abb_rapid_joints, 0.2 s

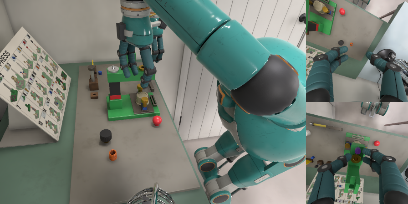R joints 149 64 -82 105 124 -98 -35, 428 -102 240, -1 0 -100, -34 94 0, 26, tips 0 -22 145, 12 21 147, -12 21 146. L joints 150 64 -80 78 120 -115 -10, 501 177 324, -3 -2 -100, -44 90 0, 43, tips 0 31 145, 12 -30 147, -12 -29 146. Torso joints 339. Base. Camera 539 635 599, -14 -78 -61, -99 13 5
T_ROB_R: MoveAbsJ [149.1,64.3,-81.8,105.2,123.9,-98.3,-34.6], vmax, fine, tool0;
T_ROB_R: g_MoveTo 25.5;
T_ROB_R: Set_thumb [0.0,-21.8,145.3];
T_ROB_R: Set_index [11.5,20.9,146.9];
T_ROB_R: Set_middle [-11.5,20.7,146.3];
T_ROB_L: MoveAbsJ [150.4,64.5,-79.9,78.2,120.4,-114.5,-10.3], vmax, fine, tool0;
T_ROB_L: g_MoveTo 43.2;
T_ROB_L: Set_thumb [0.0,30.8,145.2];
T_ROB_L: Set_index [11.5,-29.7,146.7];
T_ROB_L: Set_middle [-11.5,-29.4,146.4];
Set_torso [339.2];
Set_base [0.0,0.0,0.0];

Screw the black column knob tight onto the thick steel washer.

T_ROB_R: MoveAbsJ [149.0,60.6,-81.3,103.0,123.6,-97.9,-33.9], vmax, fine, tool0;
T_ROB_R: g_MoveTo 25.6;
T_ROB_R: Set_thumb [0.0,-21.9,145.3];
T_ROB_R: Set_index [11.5,20.8,147.0];
T_ROB_R: Set_middle [-11.5,20.4,146.6];
T_ROB_L: MoveAbsJ [150.4,64.5,-79.9,78.3,120.4,-114.5,-10.3], vmax, fine, tool0;
T_ROB_L: g_MoveTo 43.4;
T_ROB_L: Set_thumb [0.0,30.6,145.2];
T_ROB_L: Set_index [11.5,-29.3,146.6];
T_ROB_L: Set_middle [-11.5,-29.5,146.3];
Set_base [-0.8,-13.9,-0.6];
